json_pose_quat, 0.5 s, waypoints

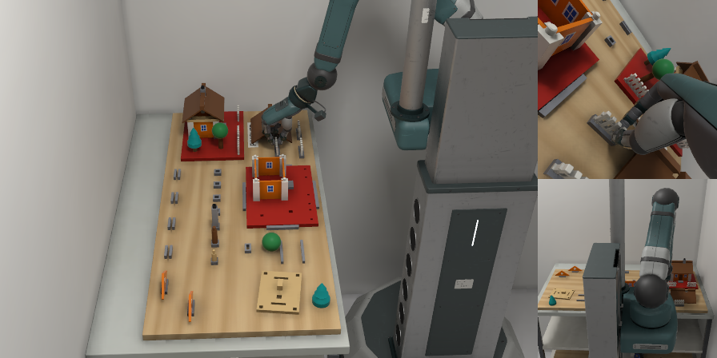R 155 470 52, 16 0 -99, 0 100 0, 0, tips 15 39 124, 16 56 126, 6 44 72. Base. Camera -1469 548 1118, 81 -3 -59, -4 -100 -1
{"arm": {"position": [0.155, 0.470, 0.052], "rotation": [0.081, 0.001, 0.997, 0.001], "gripper": 0.000, "thumb": [0.015, 0.039, 0.124], "index": [0.016, 0.056, 0.126], "middle": [0.006, 0.044, 0.072]}, "base": [0.000, 0.000, 0.000]}

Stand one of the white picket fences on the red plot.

{"arm": {"position": [0.136, 0.424, 0.096], "rotation": [0.071, 0.000, 0.997, 0.002], "thumb": [0.016, 0.043, 0.124], "index": [0.017, 0.052, 0.125], "middle": [0.006, 0.043, 0.070]}}
